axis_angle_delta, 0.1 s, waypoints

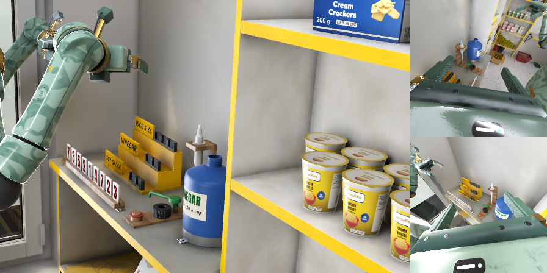R 312 -362 1293, 71 62 -34, 68 -73 8, 110. L 444 153 1219, 25 -93 -27, -97 -24 -5, 110. Base. Camera -298 -1544 1539, 56 78 -28, 82 -57 5

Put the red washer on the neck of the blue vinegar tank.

right position: 0.4 0.2 -0.4
left position: 0.0 0.0 0.0
base: 0.0 0.0 0.0
